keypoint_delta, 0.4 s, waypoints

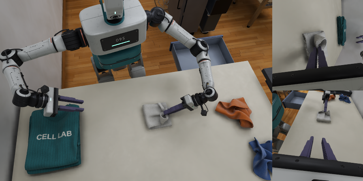R -292 878 369, 75 64 12, 16 0 -99, 32. L 155 1028 385, -83 53 -19, -52 -85 -9, 6. Base. Camera 1871, -2 89 46, 100 2 0

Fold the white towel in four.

L500500500493488499507512501
